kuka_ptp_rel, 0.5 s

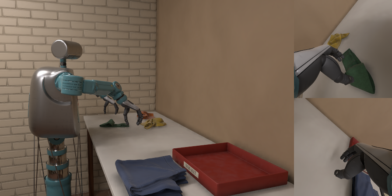R joints 59 96 -60 135 54 -62 63, 400 -395 183, 0 0 -100, 98 -21 0, 42, tips 16 19 124, 21 75 125, 4 75 125. L joints 72 72 -81 129 50 -59 50, 429 259 116, -6 2 -100, -96 28 6, 70, tips 15 -5 124, 21 -89 125, 4 -90 125. Torso joints 325. Base. Camera -40 -1695 520, 37 92 -14, 93 -37 1

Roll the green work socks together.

R: GRIP(42.0)
L: PTP_REL {A1 -6.31, A2 8.86, A3 -1.04, A4 8.47, A5 -15.78, A6 8.87, A7 7.97}
L: GRIP(70.2)
